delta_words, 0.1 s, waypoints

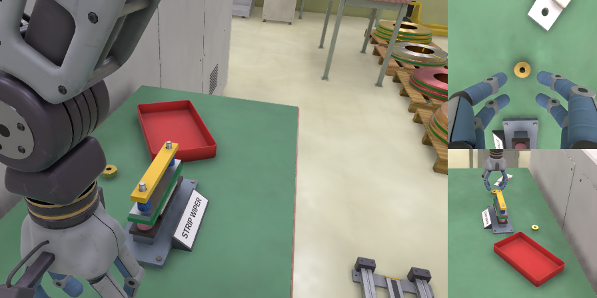R -132 378 242, 0 100 -1, -98 0 19, 41, tips 18 -28 146, 18 28 146, -18 28 147, -18 -28 147. Base. Camera 433, 3 54 84, 100 -6 0

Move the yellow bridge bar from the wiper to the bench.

R up 41 ccw 1 close 1t500499501i500500500m500500500r500500500 B500500500
